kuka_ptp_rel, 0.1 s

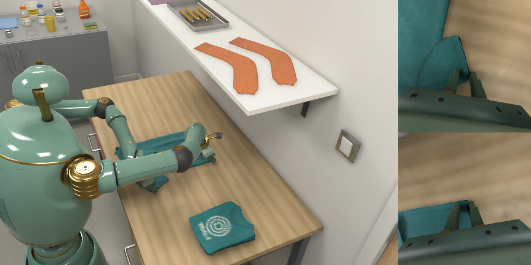R joints 100 25 -110 66 -127 65 -124, 707 -220 16, 44 -10 -89, -36 -93 -7, 23. L joints 96 -20 -105 86 94 -95 118, 389 -179 16, 32 -7 -94, -36 -93 -6, 25. Torso joints 241. Base. Camera -225 -1027 1142, 56 54 -62, 71 -70 3

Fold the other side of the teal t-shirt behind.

R: PTP_REL {A1 0.03, A2 -0.03, A3 -0.09, A4 0.20, A5 -0.31, A6 0.03, A7 0.45}
R: GRIP(16.5)
L: PTP_REL {A1 0.10, A2 0.02, A3 -0.09, A4 0.03, A5 0.39, A6 -0.27, A7 -0.01}
L: GRIP(18.4)
